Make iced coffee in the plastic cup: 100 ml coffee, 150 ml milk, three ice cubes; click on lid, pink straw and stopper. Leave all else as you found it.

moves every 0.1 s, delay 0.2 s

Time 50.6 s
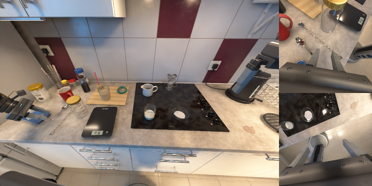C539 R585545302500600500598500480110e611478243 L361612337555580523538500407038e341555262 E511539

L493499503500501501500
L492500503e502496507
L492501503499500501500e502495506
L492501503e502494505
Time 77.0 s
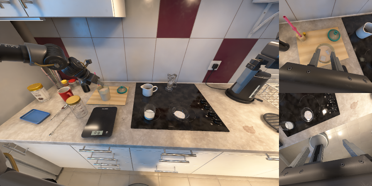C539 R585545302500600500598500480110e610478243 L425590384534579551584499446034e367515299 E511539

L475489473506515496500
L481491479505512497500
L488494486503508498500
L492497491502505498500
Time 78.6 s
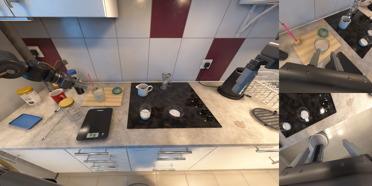C539 R586545302500600500598500480110e611478243 L413585371552570548568500427034e350530281 E511539

L500500500 B500500426
R500500499 L500500500 B500500429
B500500434
B500500444
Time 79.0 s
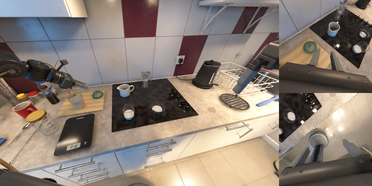C539 R586545302500600500598500480110e611478243 L414585372552571548568500427034e350530281 E511539

B500500457
R498499500 L498500499 B500500472
B500500488
R497499501 L497500498
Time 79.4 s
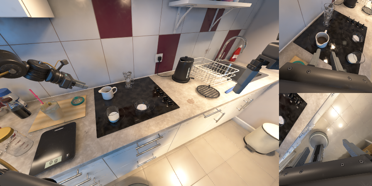C539 R586545302500600500598500480110e611478242 L413585372552571548568500427034e350530282 E511539

R498500501
hold
hold
hold
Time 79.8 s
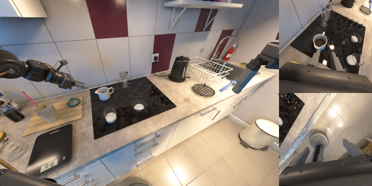C539 R585545302500600500598500480110e611478243 L413585371552570548568500427034e350530280 E511539

E507499
E529497
E562495
E595493
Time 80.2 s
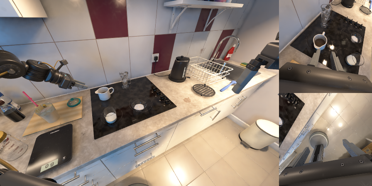C539 R588545299500600500597500477110e611478239 L418585374554571547566500425034e352530285 E513539

E615491
E617491
E598492
E564495
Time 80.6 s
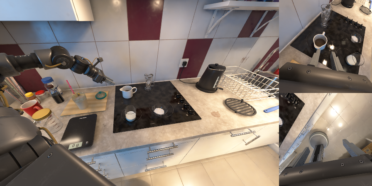C538 R607545262500600500583500444110e608479198 L474586392567571525535500406034e381531333 E534537

hold
hold
hold
hold
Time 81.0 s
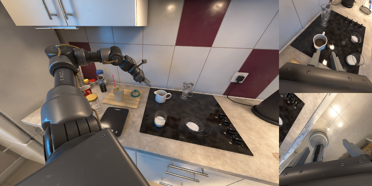C536 R612546230500600500564500423110e595479168 L521586392571571505507500400034e415531361 E550536

hold
hold
L495503504500500501508
L489507510
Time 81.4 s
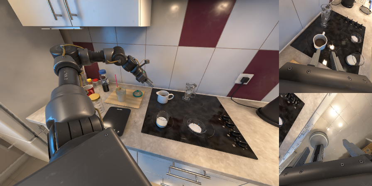C536 R612546229500600500564500423110e595479168 L522586392571571505507500400034e416531361 E550536

L478514519500501502500
L468521528500502503500
L461525534500502504500
L458527537500502505500
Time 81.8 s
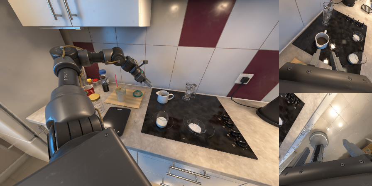C536 R612546230500600500564500423110e595479168 L516590397569572504506500400035e413535361 E550536

L457528537500502505500
L459527536500502505500
L463524532500502504500
L468520527500501504500
